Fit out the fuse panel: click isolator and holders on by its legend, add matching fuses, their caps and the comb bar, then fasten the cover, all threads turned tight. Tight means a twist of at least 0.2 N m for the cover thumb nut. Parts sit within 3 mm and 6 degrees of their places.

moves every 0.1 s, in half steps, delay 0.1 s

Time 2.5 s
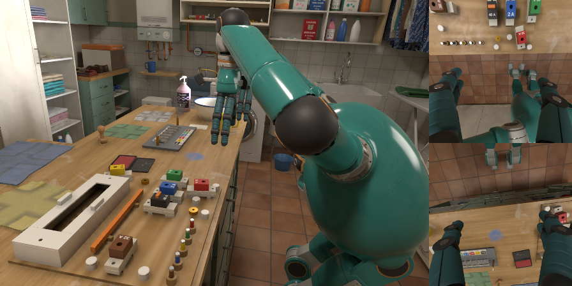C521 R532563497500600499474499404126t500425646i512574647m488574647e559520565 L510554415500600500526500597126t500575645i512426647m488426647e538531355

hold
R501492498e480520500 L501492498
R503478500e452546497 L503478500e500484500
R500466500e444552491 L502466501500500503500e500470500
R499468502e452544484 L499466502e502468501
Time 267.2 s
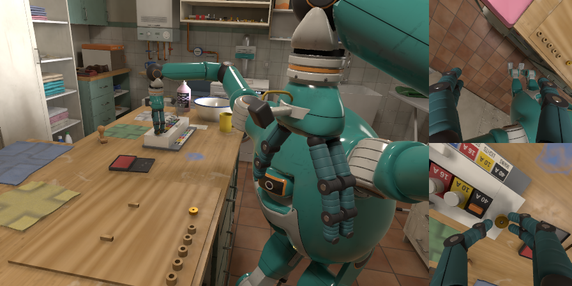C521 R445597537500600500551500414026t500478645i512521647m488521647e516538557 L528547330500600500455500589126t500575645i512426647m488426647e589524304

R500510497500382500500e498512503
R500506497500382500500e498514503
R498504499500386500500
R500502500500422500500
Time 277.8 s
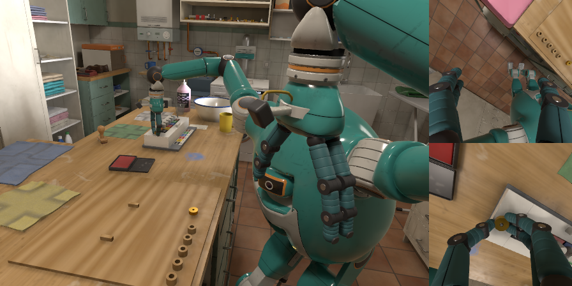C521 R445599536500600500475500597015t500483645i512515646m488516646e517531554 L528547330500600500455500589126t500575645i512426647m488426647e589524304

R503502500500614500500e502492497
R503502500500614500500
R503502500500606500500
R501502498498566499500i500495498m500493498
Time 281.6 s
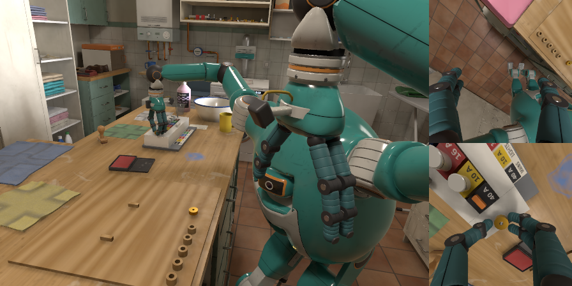C521 R445599537500600500576500435026t500478646i512521647m488521647e516539557 L528547330500600500455500589126t500575645i512426647m488426647e589524304

R498502499500386500500
R501502498501422498500
R501502498501468498500
R500502500500492500500t500500499
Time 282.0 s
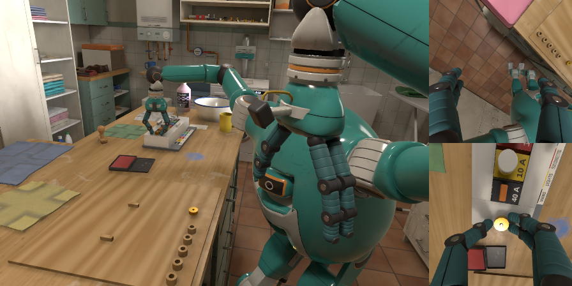C521 R445600536500600500600500504026t500478646i512521647m488521647e516540557 L528547330500600500455500589126t500575645i512426647m488426647e589524304

R500502500
hold
Rt500502500i500497500m500497500
R500502500500504500500t500504500i500495500m500495500
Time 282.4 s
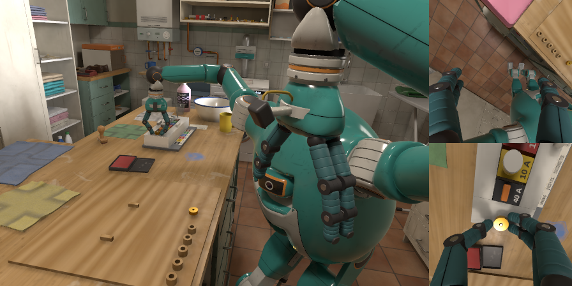C521 R445600536500600500600500508025t500478645i512521647m488520647e516540557 L528547330500600500455500589126t500575645i512426647m488426647e589524304

R498502499500506500500i500495500
R498502499500508500500t500499500i500495500m500495500
R500502500500512500500i500495500m500499500
R499502502500522500500t500506498i500496498m500496498
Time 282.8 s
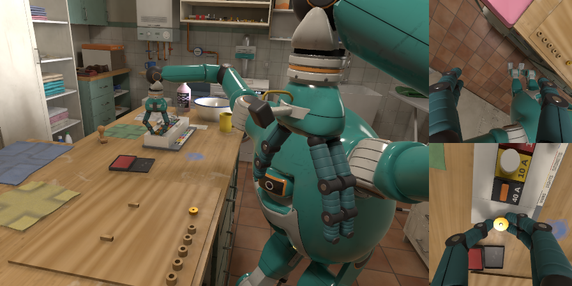C521 R445600536500600500600500503020t500480645i512516647m488517647e516540557 L528547330500600500455500589126t500575645i512426647m488426647e589524304

R497502500500536500500t500514495i500491496m500491496
R497502500499566502500t500520492i500487494m500485494e502502501
R499500502499596502500t500517493i500486494
R502500501502612501500
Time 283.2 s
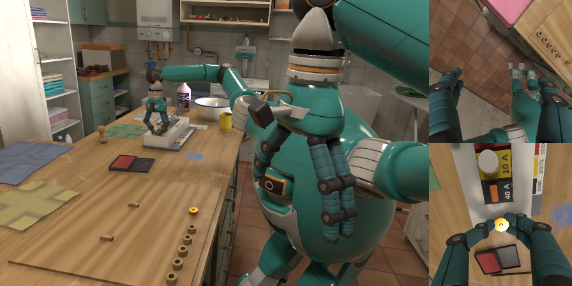C521 R445600536500600500594500466015t500483644i512514646m488515646e516540557 L528547330500600500455500589126t500575645i512426647m488426647e589524304

R502500501502616501500e501494498
R502500501500616500500
R500500503500616500500
R502500501500616500500e501494498
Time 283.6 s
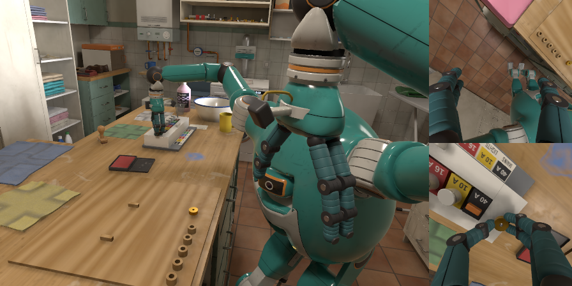C521 R445600537500600500537500407014t500483644i512514646m488515646e516539557 L528547330500600500455500589126t500575645i512426647m488426647e589524304

R502502501502616501500
R502502501500616500500
R502502501500614500500e501492498
R502502501500602500500
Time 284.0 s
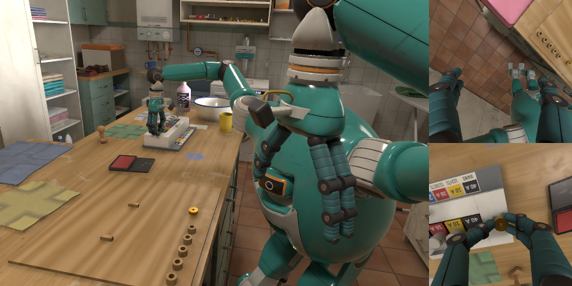C521 R446600537500600500454500411014t500483644i512514646m488515646e517537556 L528547330500600500455500589126t500575645i512426647m488426647e589524304

R502502501500586500500
R502502501500578500500
R502502501500576500500e501498498
R502502501500576500500
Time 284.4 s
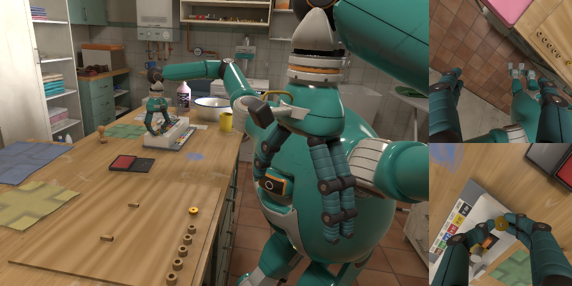C521 R446600536499600500410499456014t500483644i512514646m488515646e517535556 L528548330500600500455500589126t500575645i512426647m488426647e589524304

R502502501501574498500
R503502500501574498500
R503502500500576500500
R503502500500576500500e502498501
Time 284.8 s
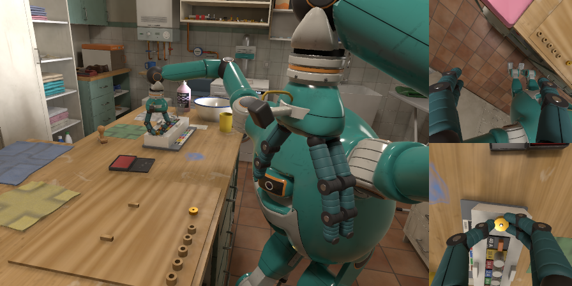C521 R446600536500600500400500510014t500483644i512514646m488515646e517534555 L528547330500600500455500589126t500575645i512426647m488426647e589524304

R503502500500574500500
R503502500500574500500
R503502500500576500500
R501502498500576500500
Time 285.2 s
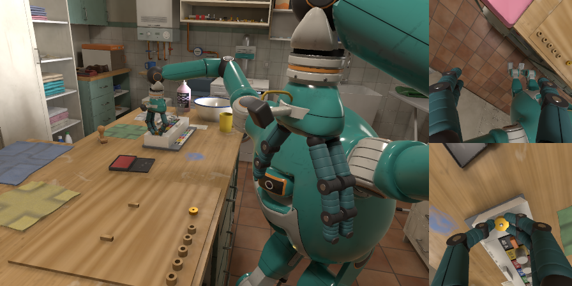C521 R446600536499600500420499560014t500483644i512514646m488515646e517533555 L528548330500600500455500589126t500575645i512426647m488426647e589524304

R501502498501576498500e498498499
R501502498501574498500
R501502498500574500500
R503502500500560500500
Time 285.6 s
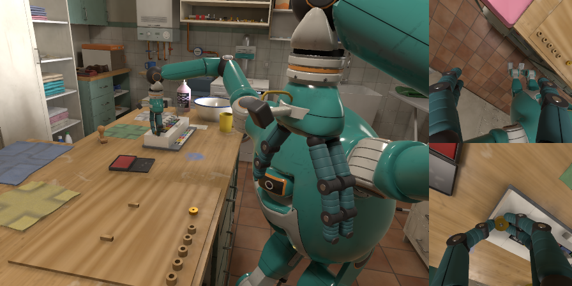C521 R445600536500600500464500593014t500483644i512514646m488515646e516531554 L528547330500600500455500589126t500575645i512426647m488426647e589524304

R503502500500540500500
R503502500500528500500
R502500501500488500500i500488496
hold
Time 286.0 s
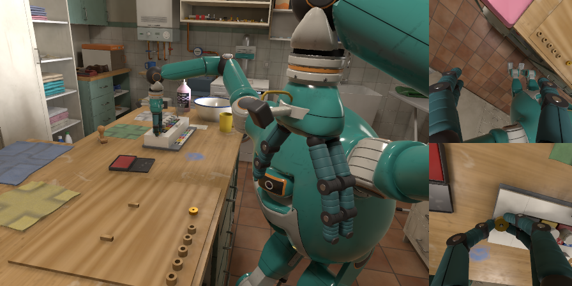C521 R445600536499600501489499599014t500483644i512513646m488515646e516530554 L528547330500600500455500589126t500575645i512426647m488426647e589524304

hold
hold
hold
R503500500498512499500t500519491i500486494m500484494
R504502498498524499500t500520491i500485494
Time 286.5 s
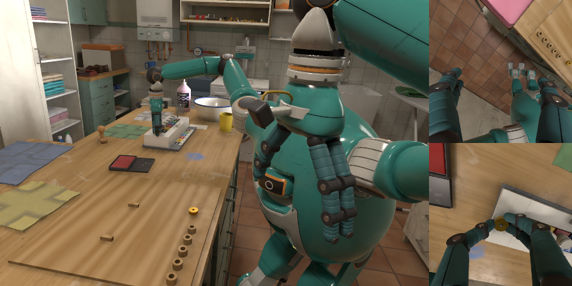C521 R445600536499600501481499598014t500483644i512513646m488515646e516530554 L528547330500600500455500589126t500575645i512426647m488426647e589524304

R504502498498528499500m500483493
R504502498498528499500
R504502498498518499500
hold
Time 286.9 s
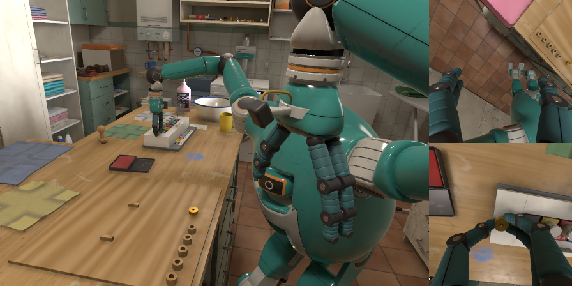C521 R445600536500600500499500600014t500483644i512513646m488515646e516529553 L528547330500600500455500589126t500575645i512426647m488426647e589524304

hold
R500500500500500500500
hold
hold
hold
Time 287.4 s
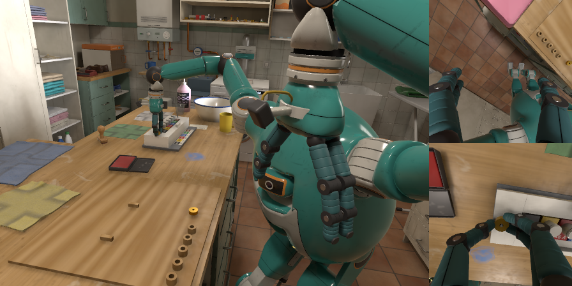C521 R445600536499600500499500600014t500483644i512513646m488515646e516529553 L528547330500600500455500589126t500575645i512426647m488426647e589524304

R503500500498500499500t500518492i500488495m500485494
R506502499t500508497i500495498m500493498
R506500499500498500500t500499500i500501500m500501500
R504494498t500498500i500502500m500502500
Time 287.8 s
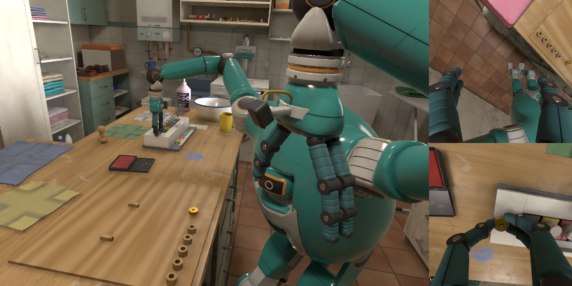C521 R445600536499600500498500600015t500483645i512513646m488516646e516529553 L528547330500600500455500589126t500575645i512426647m488426647e589524304

R506468495t500497500i500503500m500503500
R507436488498498499500t500496500i500503500m500503500
R507414460498482499500t500492500i500510499m500508500
R508414432500462500500i500510500
